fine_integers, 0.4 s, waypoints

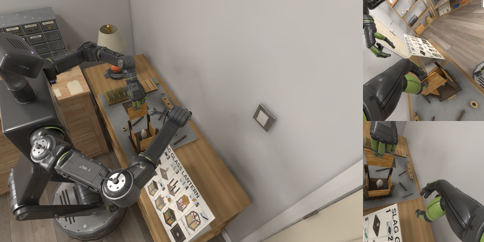R 523 -261 343, 0 1 -100, 65 76 1, 41, tips 15 19 124, 24 75 126, 6 75 125, -10 41 66, -22 39 59. L 424 -22 273, 2 -8 -100, 6 100 -7, 0, tips 16 -40 124, 23 -54 125, 7 -52 125, -9 -41 57, -20 -38 54. Base. Camera 192 -756 1130, 36 51 -78, 86 -50 8
52293,-26110,34281,-10819,-29431,-127,4100,1497,1873,12431,2415,7465,12561,616,7480,12511,-979,4066,6550,-2175,3917,5920,42375,-2243,27312,931,31114,-1170,0,1572,-4014,12394,2332,-5351,12517,719,-5249,12546,-942,-4098,5741,-2041,-3827,5411,0,0,0

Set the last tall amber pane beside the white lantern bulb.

52318,-26133,34265,-10817,-29429,-128,4135,1449,1885,12435,2420,7540,12559,614,7485,12508,-980,4069,6564,-2105,3927,5840,42410,-2629,26562,942,31114,-1171,27,1727,-5712,11733,2154,-4583,12206,585,-4389,12120,-958,-4117,5693,-2017,-3899,5414,9,1,-1
